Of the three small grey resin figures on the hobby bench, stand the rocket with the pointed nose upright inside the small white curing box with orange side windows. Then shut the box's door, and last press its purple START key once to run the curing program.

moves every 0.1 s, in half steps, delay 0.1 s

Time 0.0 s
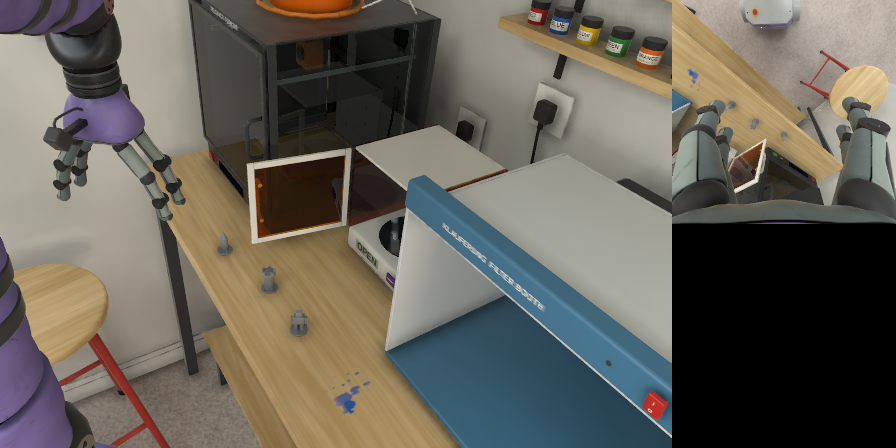C538 R430608402500600500403500525126t518426647i518574647m482574647r482426647e432527320

hold
R501508508502500498500t500503501i500495502m500495502r500505502
R503522519506502497500t500514504i500478506m500478506r500522506
R507540535512504498500t500505500i500496500m500496500r500504500
R511554548517506494500i500500498m500500498r500500498
R514564559521506493500t500502497i500502496m500502496r500498496
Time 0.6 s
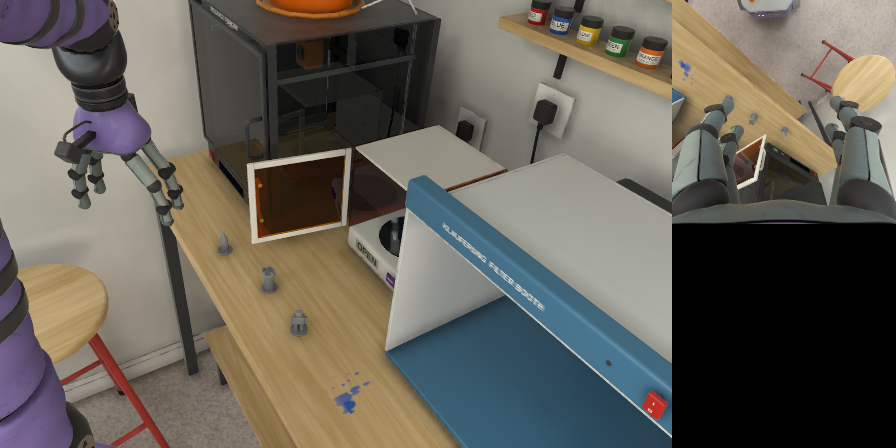C538 R430613406502600505403500526109t518435649i518561651m482561651r482439651e432528323

R511570562523506493500t500505500i500501499m500501499r500499499
R513572562523506493500t500513502i500481502m500481502r500519502
R513572562523506493500t500501499i500499499m500499499r500501499
R513572562523506493500t500504499i500496499m500496499r500504499
R513572562523506491500t500505499i500497498m500497498r500503498
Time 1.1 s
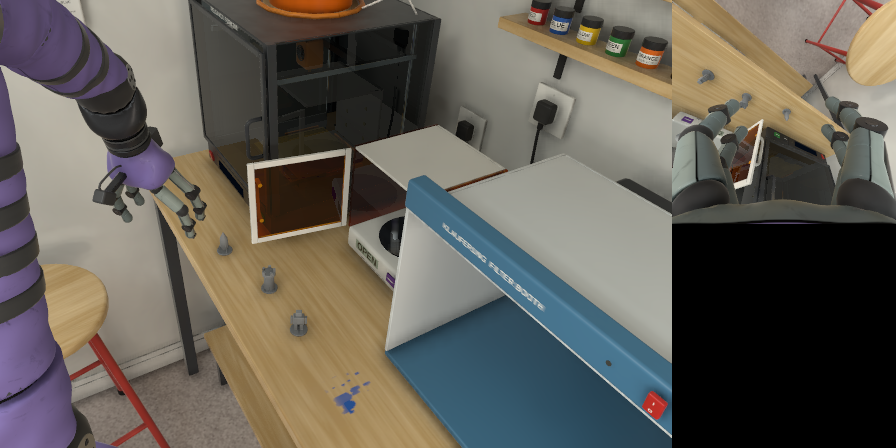C538 R435634425510596526405501533099t518441647i518557648m482557648r482443648e432530337

R513572562523506491500t500508500i500491499m500491499r500509499
R513572562521506493500t500509499i500490499m500490499r500510499
R516574561521506495500t500508500i500489500m500489500r500511500
R518574561519504493500t500507500i500488500m500488500r500512500
R516572559517502492500t500505500i500488500m500488500r500512500
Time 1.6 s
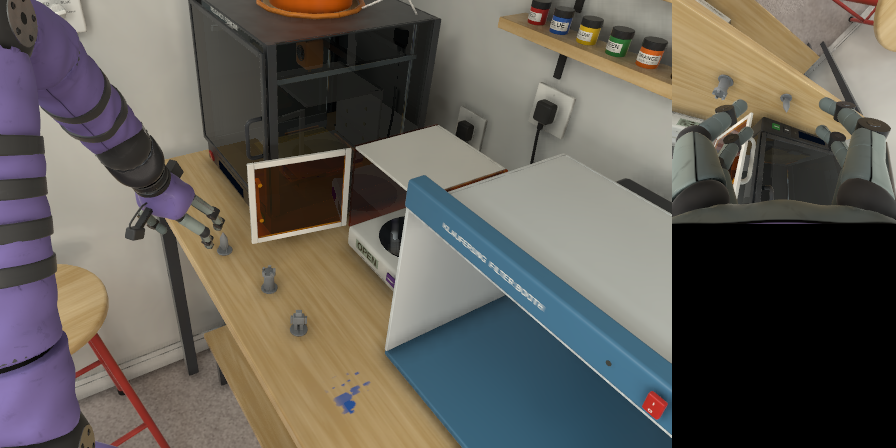C538 R439654443518589543407500538077t518453647i518546647m482546647r482454647e427537357

R517566555517502494500t500506500i500488500m500488500r500512500
R514552544515502496500t500507500i500495500m500495500r500505500
R510536530511502495500t500509500i500495500m500495500r500505500
R508518517t500504500i500493499m500493499r500507499
R503506506t500513498i500478495m500478495r500522495
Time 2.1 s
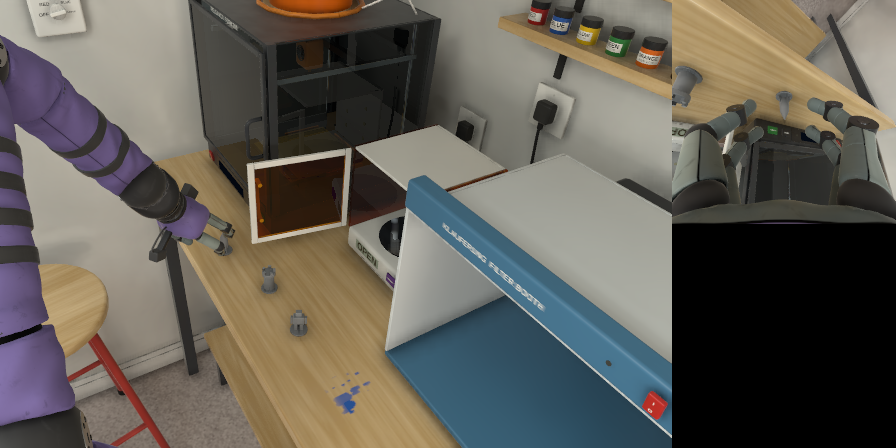C538 R443668455522583552408500539056t518462647i518534647m482534647r482466647e409552373

Rt500502500i500499500m500499500r500501500
Rt500506500i500497500m500497500r500503500
Rt500501501i500508502m500508502r500492502
R503508506
R508522517i500501501m500501501r500499501
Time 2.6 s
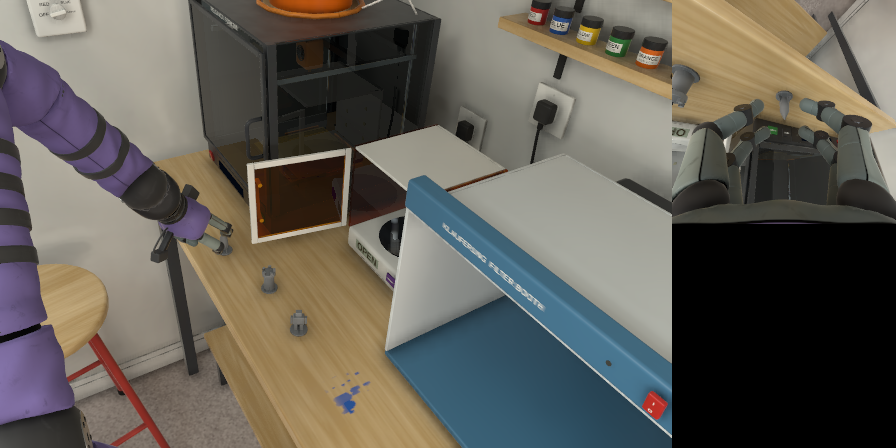C538 R443669456523582553408500539039t518471647i518526646m482526646r482474646e408553374

R511534526500502500500t500501500i500498500m500498500r500502500
R512538528t500505499i500492499m500492499r500508499
R509532523t500503500i500498500m500498500r500502500
R506522517t500503500i500497500m500497500r500503500
R505514511t500506498i500493498m500493498r500507498
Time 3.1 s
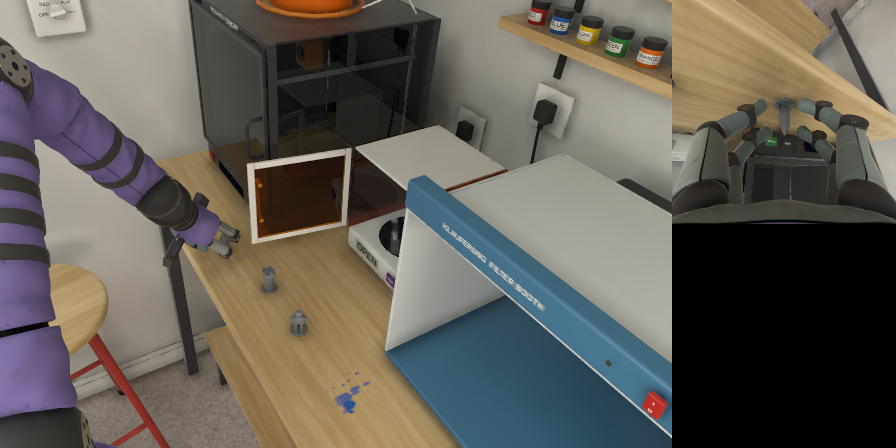C538 R446678462523582552408500540033t518474646i518523646m482523646r482477646e408561382

R503512506t500505500i500496500m500496500r500504500
R503508505t500509501i500497501m500497501r500503501
Rt500502501i500498501m500498501r500499501
Rt500504501i500497501m500496501r500498501
Rt500503500i500496500m500495500
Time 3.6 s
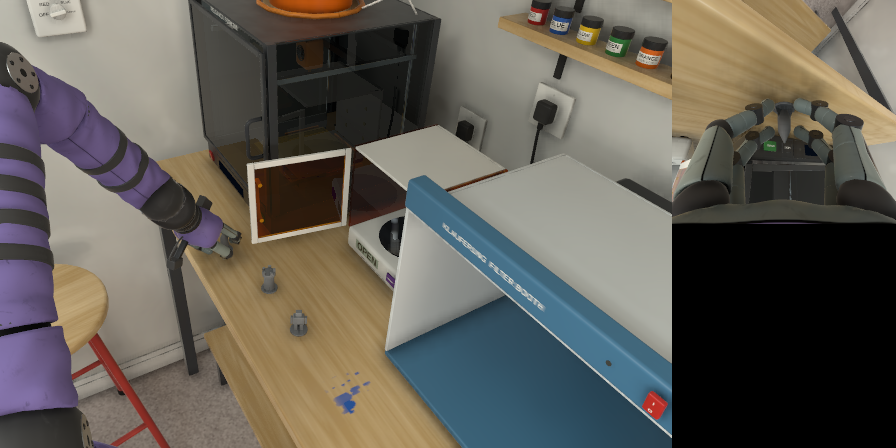C538 R446680464523582552408500540020t518482647i518518646m482519647r482480646e409564385

Rt500504499i500496499m500496499r500506499
Rt500506497i500492496m500492496r500512496
Rt500508496i500490495m500489495r500516495
Rr500514495
Rt500503499
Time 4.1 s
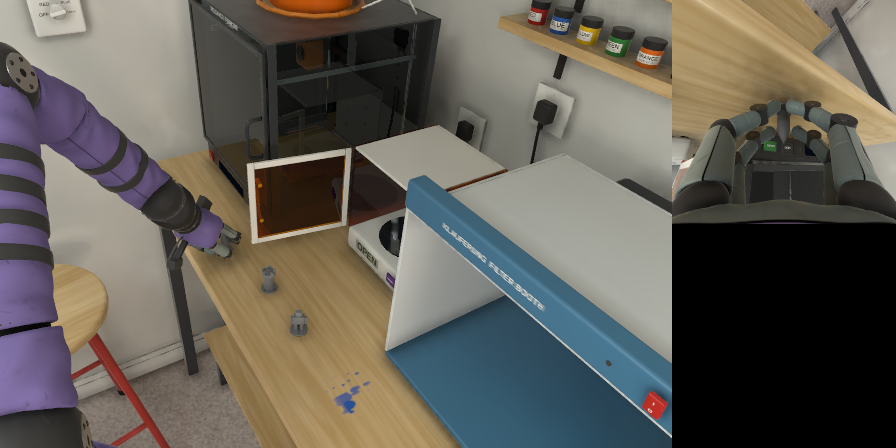C538 R446681463523582552408500540002t518491644i518509643m482517646r482482646e409564385

R500486498i500499500
R500466498
R499448492500504500500i500499500
R498438484500510500500
R499440482500510500500
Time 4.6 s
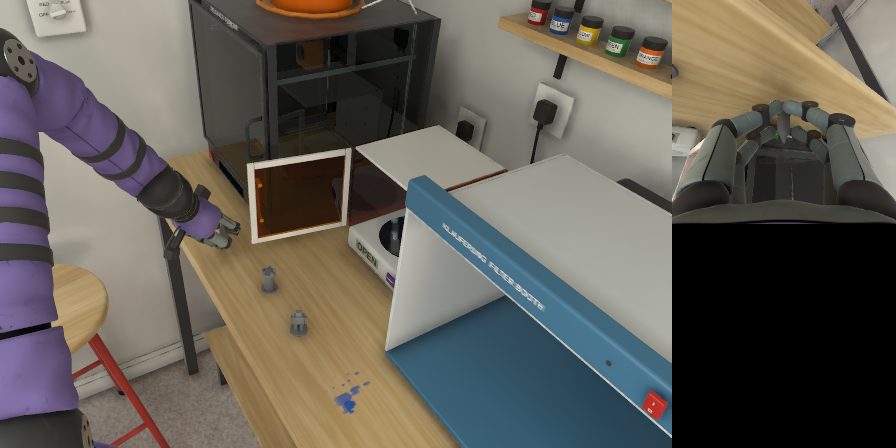C538 R447672462524582552409500542000t518492643i518507642m482517646r482482646e411558381

R501454482500510500500
R502474488
R499490496
R500498498500502500500
hold
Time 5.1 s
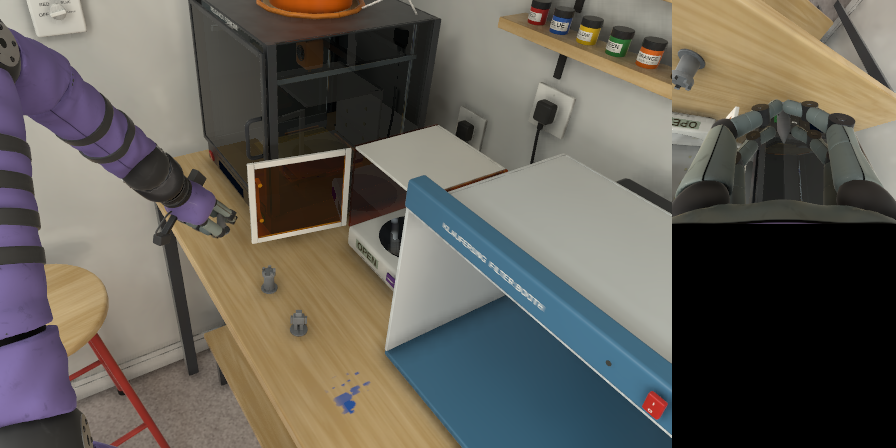C538 R447664459527582550412500548000t518492643i518507642m482517646r482482646e412551374

R500500500
hold
R505498491
R514496472500502500500
R529492452500506500500
R545490438500508500500
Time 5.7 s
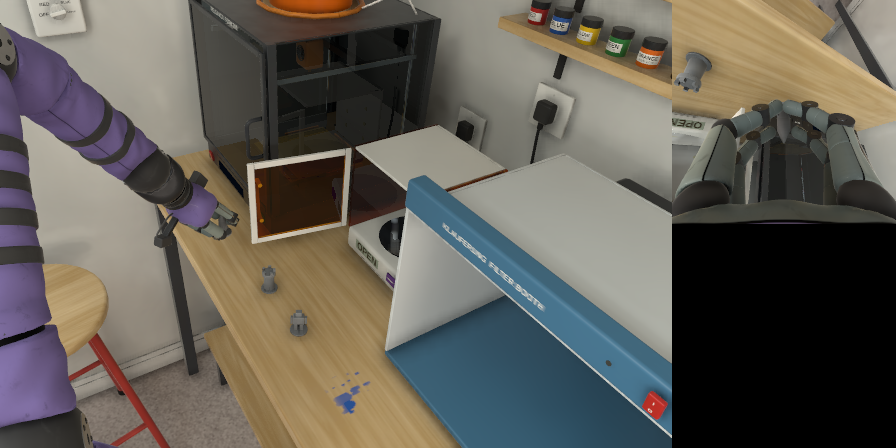C538 R448664456528582550413500549000t518492643i518507642m482517646r482482646e412550372

R563492438500510500500
R580494449500512500500
R591496468500512500500
R598498490500510500500
R600500508498510500500
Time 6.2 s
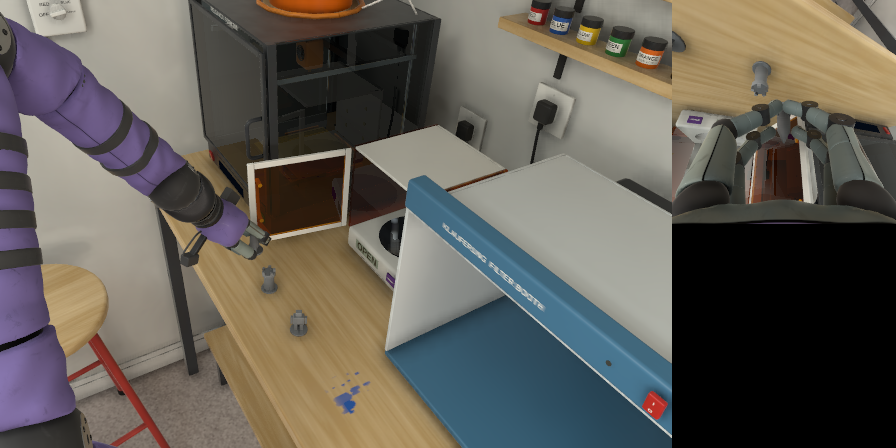C538 R467662442533582547418500557000t518492643i518507642m482517646r482482646e417546369

R598502520498510500500
R597504526500508500500
R595504527502508500500
R595504525500508500500
R597502528500508500500
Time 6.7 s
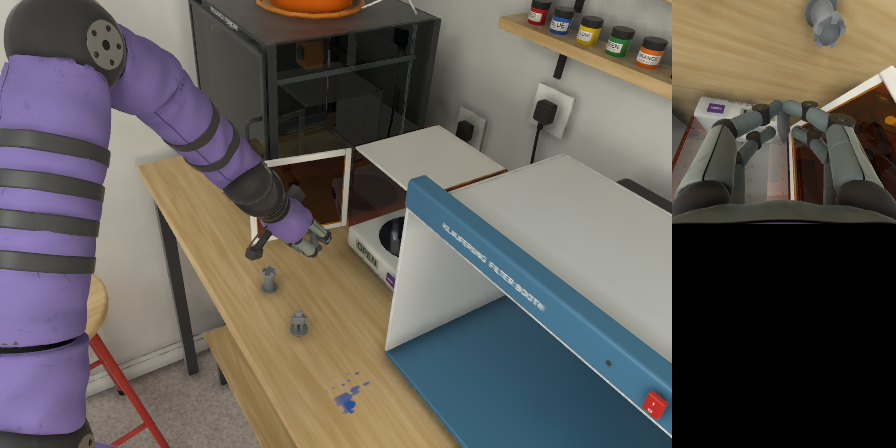C538 R494663447537582544423500564000t518492643i518507642m482517646r482482646e440549374

R597502528500510500500
R597504528502510500500
R591506525502512500500
R585506524500514498500
R570506522500516498500
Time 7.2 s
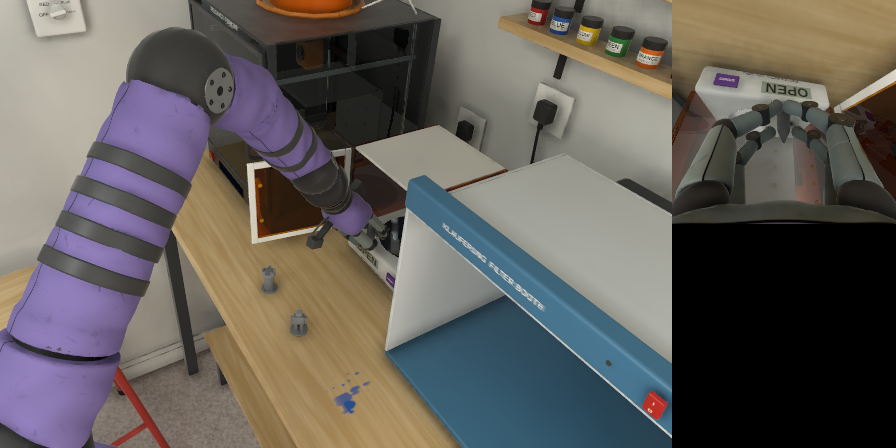C538 R521664454540582540430500571000t518492643i518507642m482517646r482482646e464557376

R554508516502514500500
R535510509502510500500
R516512504
R502510502
hold
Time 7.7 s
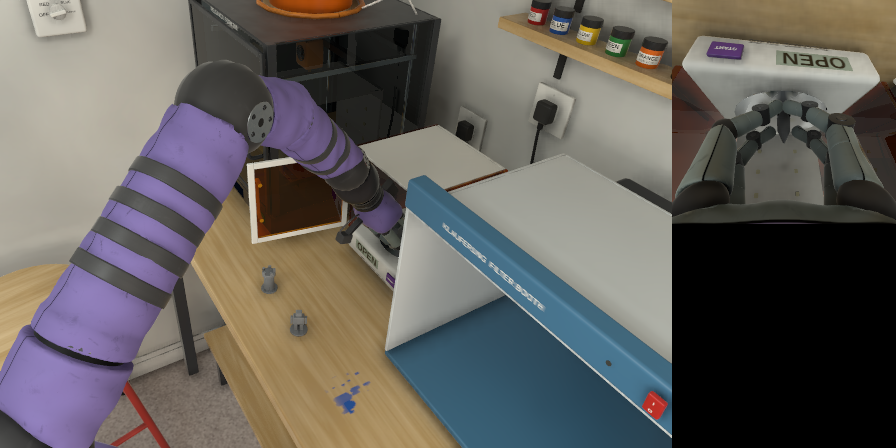C538 R534667458545582536438500578000t518492643i518507642m482517646r482482646e471565379

R500502500
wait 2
Rt500498501i500502501m500491497r500510497
Rt500492502i500509503m500498499r500503499
Rt500485503i500516504m500506500r500495500
Rt500486502i500516503m500508500r500493500
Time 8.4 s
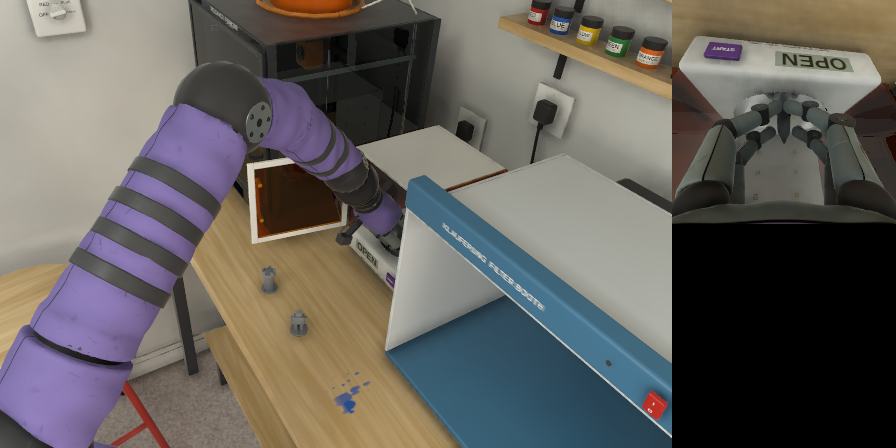C538 R534667458545582536438500578003t518489644i518509643m482517646r482482646e471566380

Rm500508501r500493501
Rm500505501r500496501
Rm500501500
Rt500499500
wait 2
R483492490t500499500i500501500m500501500
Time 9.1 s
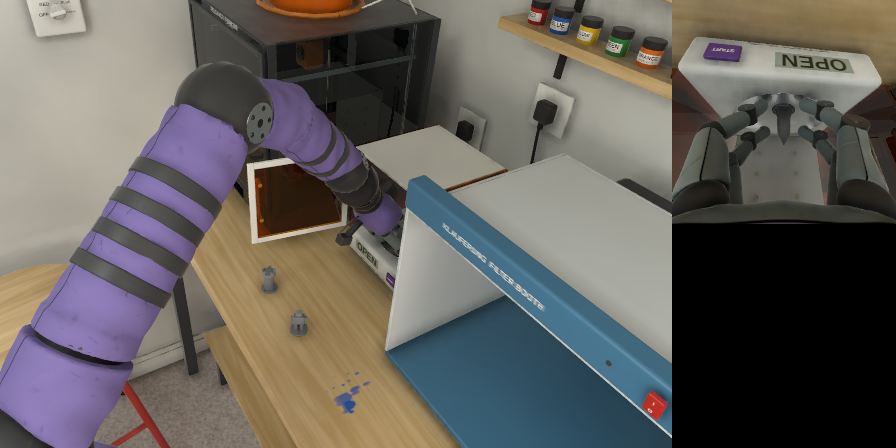C538 R534668458545582536438500578034t518475646i518525646m482525646r482474647e471566380

R463486477t500497500i500504500m500504500r500497499
R440478465
R423470461500502498500r500497500
R414460464500504498500t500498500i500502500m500502500r500498500
R411452469501504496500t500498500i500502500m500502500r500498500
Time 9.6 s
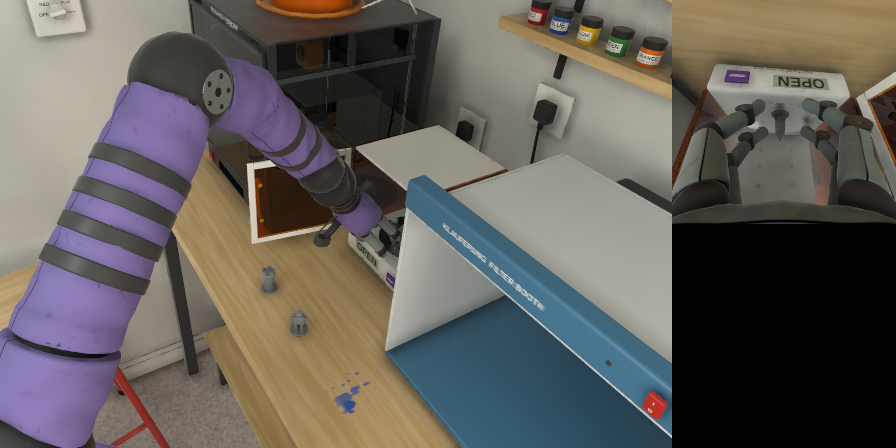C538 R522663452545581536438500578040t518472646i518528646m482528646r482472646e458556377

R414448478503506494500
R413444484503506494500t500498500i500502500m500502500r500498500
R413442486503506494500
R415440486503506494500m500502500r500498500
R413440488503508494500t500499500i500501500
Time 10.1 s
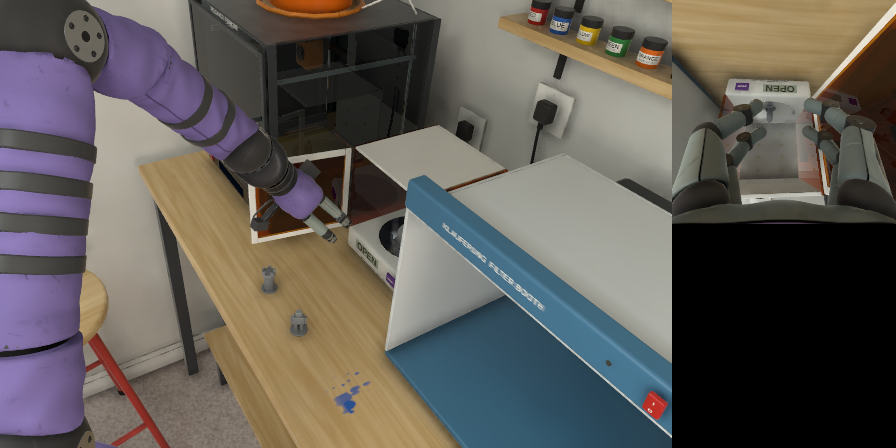C538 R498648445551578537441500581045t518469646i518530646m482530646r482470646e433545369

R415442486503508492500t500499500i500502500e436476451
R415442486505506493500t500499500e445478448
R413442488505506495500t500499500m500501500r500499500
R417444490503508494500t500499500
R423452501503506494500
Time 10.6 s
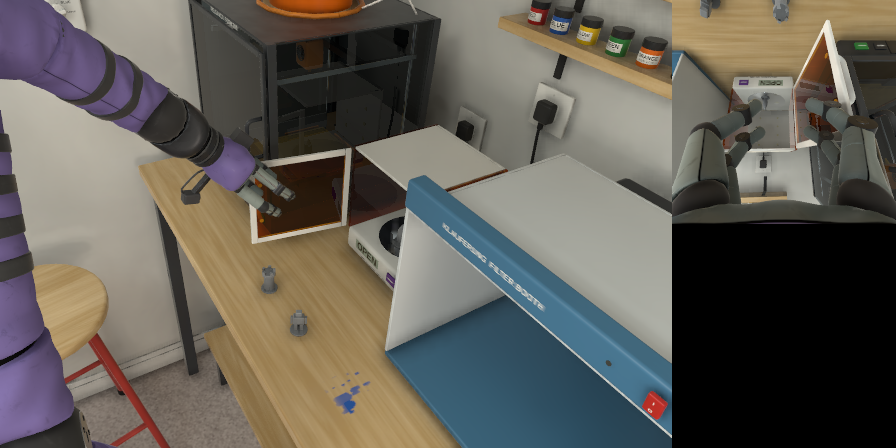C538 R474632442557573537446500584048t518468646i518532646m482532646r482468646e418537354

R443474530503504494500
R474502557
R501528563
R521538549
R526534532
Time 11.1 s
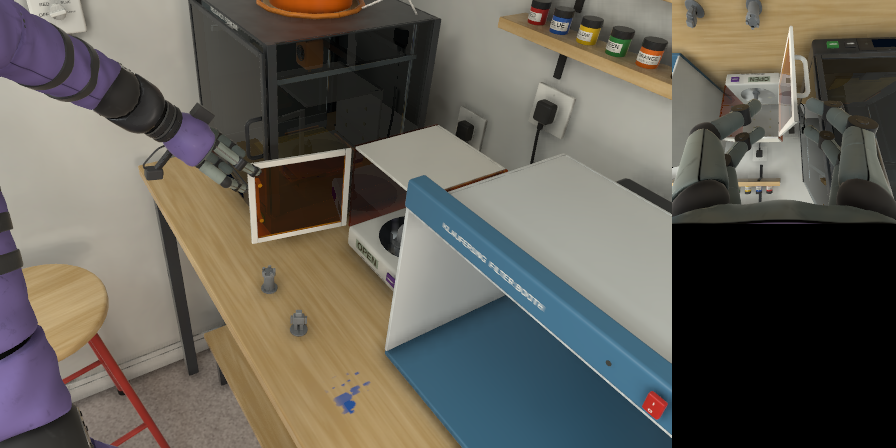C538 R462628451561571535450500586049t518468646i518532646m482532646r482468646e412541358

R524528517
R513516506
hold
R502498500
hold
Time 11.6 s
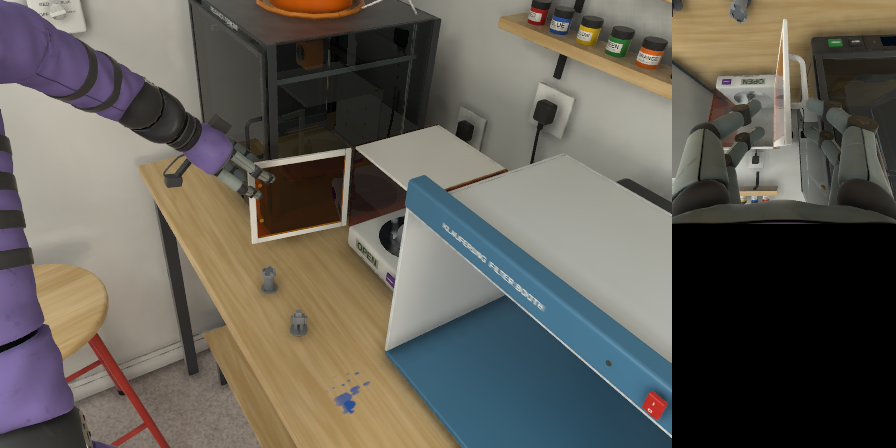C538 R467634456561571536449500586049t518468646i518532646m482532646r482468646e412545365

R501500496
R505500480498500502500
R513498461497502504500
R524496445495504509500
R527496435492506515500
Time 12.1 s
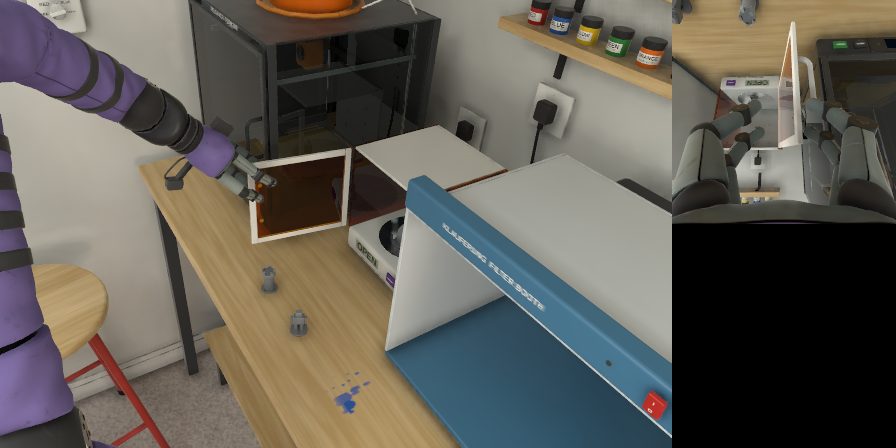C538 R468634452560572535450500586049t518468646i518533646m482532646r482468646e413543363

R538494429489508521500
R549494426486508524500
R563494428486510526500
R572492435488510527500
R580494447488510525500
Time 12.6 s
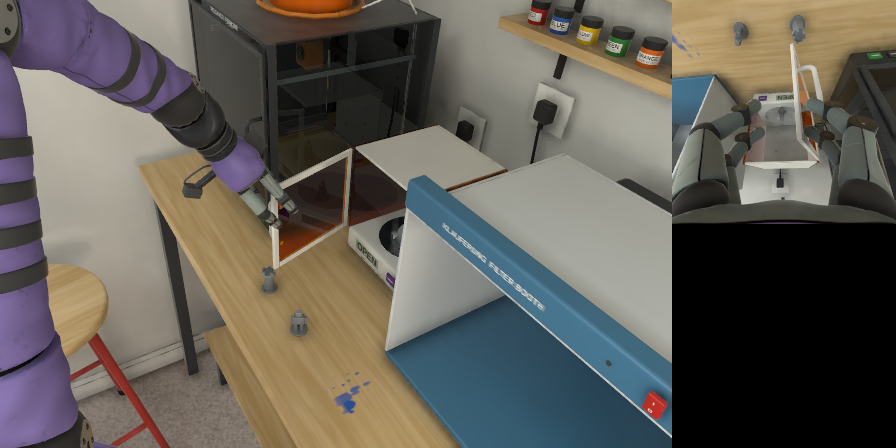C538 R480633432547585523456500590049t518468646i518533646m482533646r482468646e428535351

R587494458491510521500
R591496470494510511500
R592498479497510504500
R586500492498508502500
R578500503500508500500
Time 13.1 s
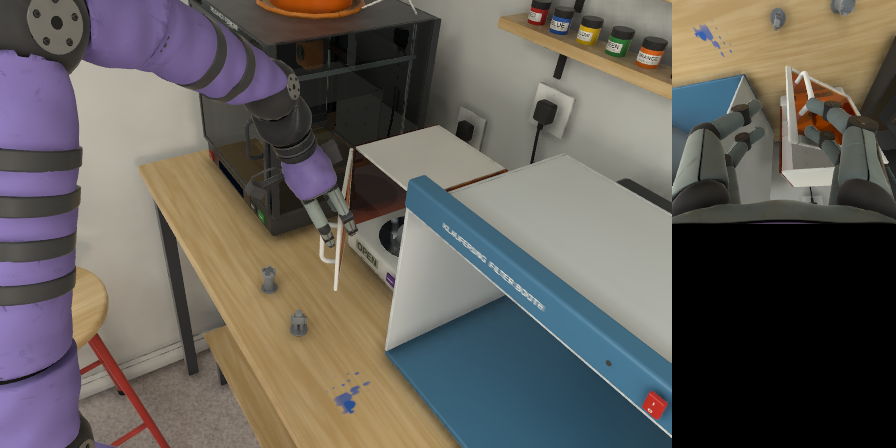C538 R504632421535593513465500594049t518468646i518533646m482533646r482468646e441535351

R565500509500508498500
R553500511500506498500
R545500512500504500500
R537498513500504500500
R527498512
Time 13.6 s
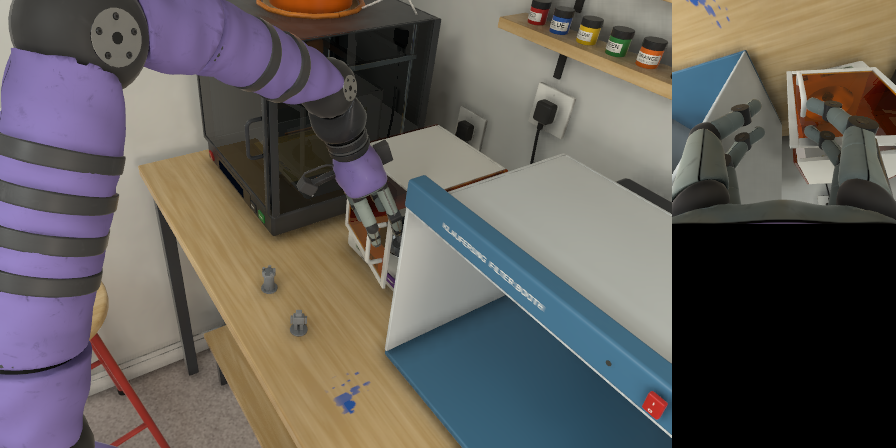C538 R521632423535593510471500596049t518468646i518533646m482533646r482468646e449540359

R519500509500502498500
R513500506
R509500505
R506498503502502500500
R504498503
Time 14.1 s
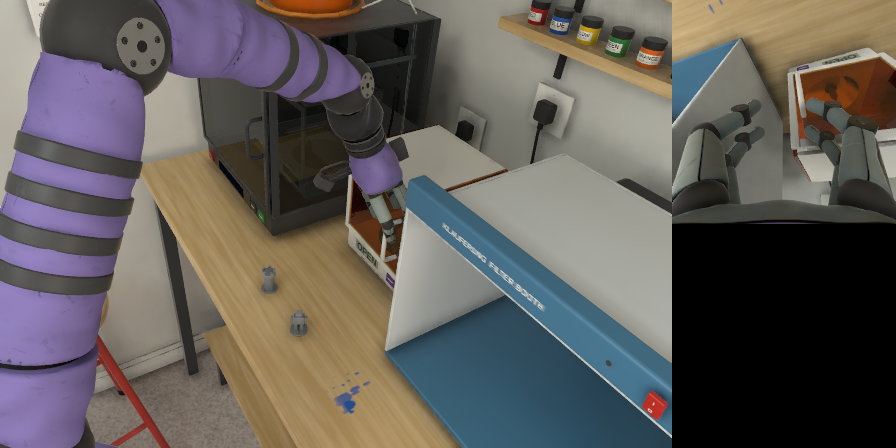C538 R526632426536593510472501596049t518468646i518533646m482533646r482468646e452543362

R504498503500500500500
hold
R502500500
R502500500
R504500501
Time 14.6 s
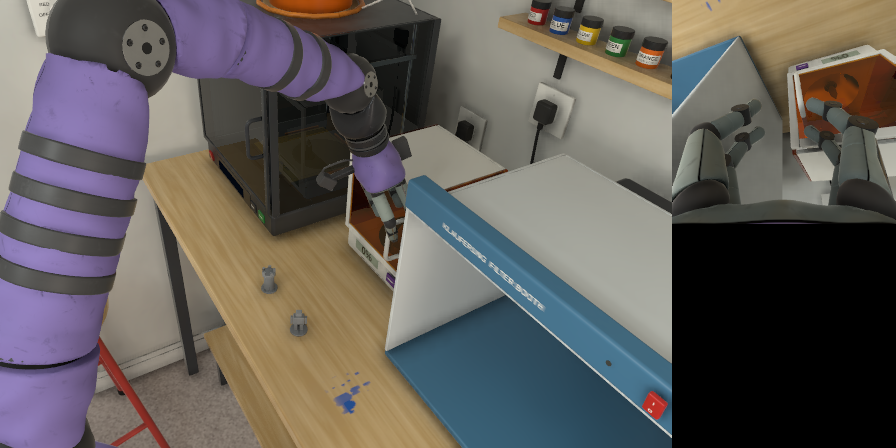C538 R527632426536593510473500596049t518468646i518533646m482533646r482468646e453543363

R504500503
hold
R502498500
R502498500
hold
hold
